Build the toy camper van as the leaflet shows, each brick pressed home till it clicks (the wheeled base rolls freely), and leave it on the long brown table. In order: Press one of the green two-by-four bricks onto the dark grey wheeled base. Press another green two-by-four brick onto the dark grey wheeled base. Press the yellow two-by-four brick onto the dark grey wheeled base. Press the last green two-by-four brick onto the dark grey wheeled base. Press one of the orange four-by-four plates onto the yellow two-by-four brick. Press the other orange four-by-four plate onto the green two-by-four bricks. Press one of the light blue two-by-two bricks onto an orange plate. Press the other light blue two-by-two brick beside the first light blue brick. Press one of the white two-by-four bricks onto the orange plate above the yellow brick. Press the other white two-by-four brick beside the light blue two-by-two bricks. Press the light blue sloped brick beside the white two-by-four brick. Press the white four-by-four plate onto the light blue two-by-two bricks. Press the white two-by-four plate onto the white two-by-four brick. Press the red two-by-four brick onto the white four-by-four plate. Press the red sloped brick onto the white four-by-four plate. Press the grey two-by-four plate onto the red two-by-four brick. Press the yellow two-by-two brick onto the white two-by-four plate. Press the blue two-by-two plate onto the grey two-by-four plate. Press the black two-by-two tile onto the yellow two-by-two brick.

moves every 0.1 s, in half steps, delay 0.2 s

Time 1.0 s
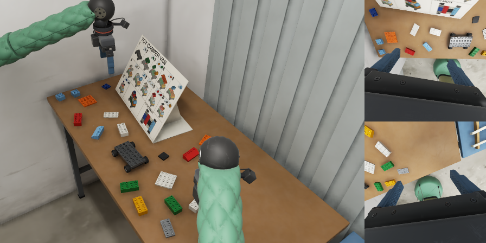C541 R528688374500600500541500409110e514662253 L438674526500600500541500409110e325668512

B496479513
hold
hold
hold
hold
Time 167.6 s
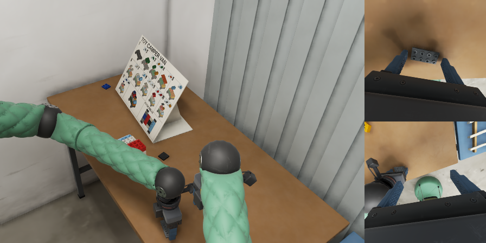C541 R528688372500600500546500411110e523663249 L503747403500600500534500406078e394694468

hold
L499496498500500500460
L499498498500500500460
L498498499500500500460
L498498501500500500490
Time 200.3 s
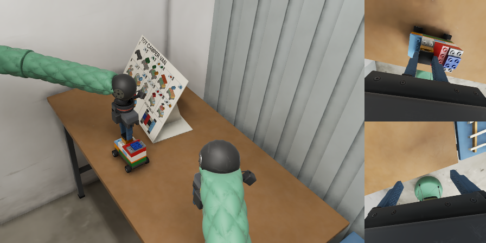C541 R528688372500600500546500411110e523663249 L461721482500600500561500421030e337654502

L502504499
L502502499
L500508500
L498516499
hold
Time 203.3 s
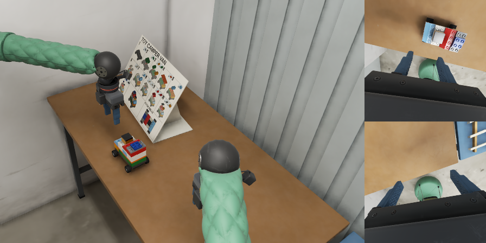C541 R528688372500600500546500411110e523663249 L448700484500600500561500421054e322642504

L480492502
L490500501
L496498499
hold
hold
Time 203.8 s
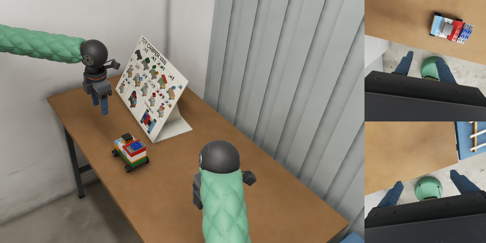C541 R528688372500600500546500411110e523663249 L440693485500600500561500421054e314636504

hold
hold
hold
hold
hold
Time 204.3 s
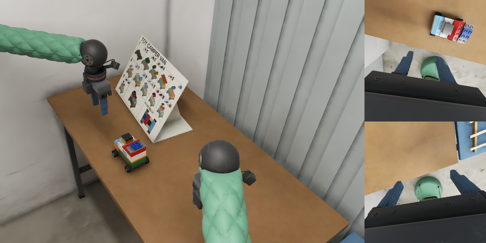C541 R528688372500600500546500411110e523663249 L439693485500600500561500421054e314636504

hold
hold
hold
hold
hold
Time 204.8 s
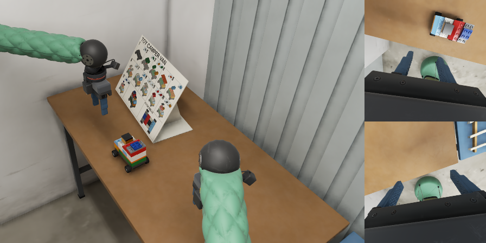C541 R528688372500600500546500411110e523663249 L439693485500600500561500421054e314636504

done
